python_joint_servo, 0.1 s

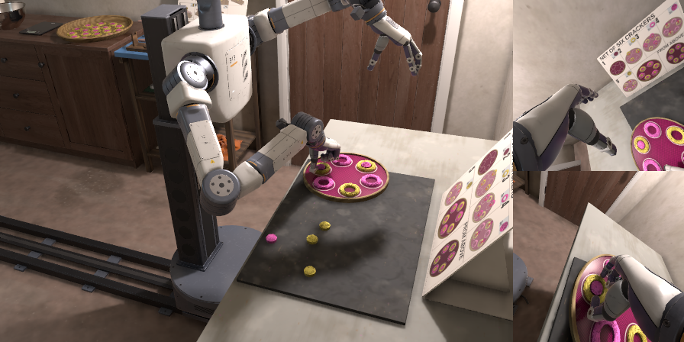R joints 44 42 -59 121 65 -66 -8, 413 -52 25, 0 0 -100, 26 96 0, 25, tips 16 19 106, 16 75 108, 6 44 72, -10 40 63, -22 40 56. L joints 113 14 -85 82 76 -90 67, 599 -15 356, 0 0 -100, -100 0 0, 96, tips 15 12 123, 21 -106 124, 4 -106 125, -13 -107 122, -28 -104 102. Torso joints 640. Base. Camera 781 -1353 894, -35 76 -54, 92 38 -6
right.servo_j([0.765, 0.729, -1.037, 2.118, 1.136, -1.158, -0.148])
right.gripper.move(0.025)
right.move_thumb(0.016, 0.019, 0.106)
right.move_index(0.016, 0.075, 0.108)
right.move_middle(0.006, 0.044, 0.072)
right.move_ring(-0.010, 0.040, 0.063)
right.move_little(-0.022, 0.040, 0.056)
left.servo_j([1.966, 0.243, -1.480, 1.429, 1.326, -1.566, 1.177])
left.gripper.move(0.096)
left.move_thumb(0.015, 0.012, 0.123)
left.move_index(0.021, -0.106, 0.124)
left.move_middle(0.004, -0.106, 0.125)
left.move_ring(-0.013, -0.107, 0.122)
left.move_little(-0.028, -0.104, 0.102)
torso.move(0.640)
base.move(0.000, 0.000, 0.000)

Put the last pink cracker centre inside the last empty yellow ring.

right.servo_j([0.772, 0.729, -1.033, 2.123, 1.142, -1.166, -0.143])
right.gripper.move(0.026)
right.move_middle(0.006, 0.044, 0.074)
right.move_ring(-0.010, 0.040, 0.065)
right.move_little(-0.022, 0.040, 0.058)
